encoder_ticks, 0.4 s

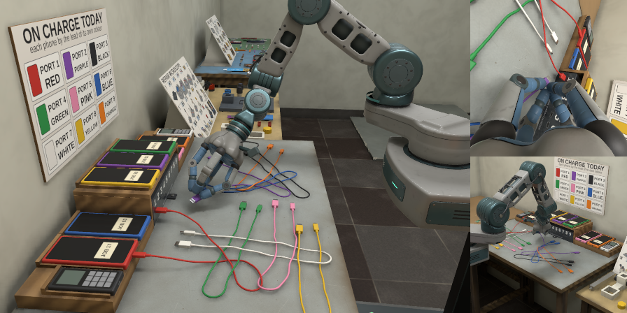R joints 54 -51 48 115 -40 -15 1, 619 55 60, 49 60 -63, 86 -22 45, 12, tips 0 -20 158, 8 0 158, 0 11 158, -9 0 156. Torso joints 592. Base. Camera 433 862 530, 11 -90 -42, -99 -12 0
2657,1471,2593,3359,1591,1882,2060,12,0,-20,158,8,0,158,0,11,158,-9,0,156,592,0,0,2048

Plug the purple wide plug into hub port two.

2657,1468,2584,3373,1595,1871,2070,0,0,-6,151,-11,0,146,0,-9,146,6,0,147,592,0,0,2048
